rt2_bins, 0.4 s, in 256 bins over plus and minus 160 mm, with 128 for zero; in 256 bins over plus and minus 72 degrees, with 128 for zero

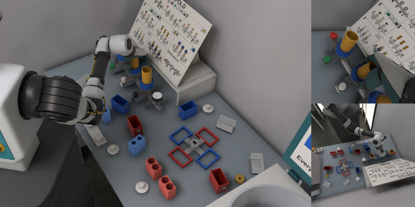R 608 -230 112, 0 1 -100, 93 -36 -1, 52, tips 16 14 125, 22 82 126, 4 81 126, -12 75 122, -28 76 110. Base. Camera -555 -525 1186, 66 11 -74, 17 -99 0

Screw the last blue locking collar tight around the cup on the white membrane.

0 129 127 128 128 128 56 155 128 128 128 128 128 128 128 128 128 128 128 128 128 128 128 128 128 128
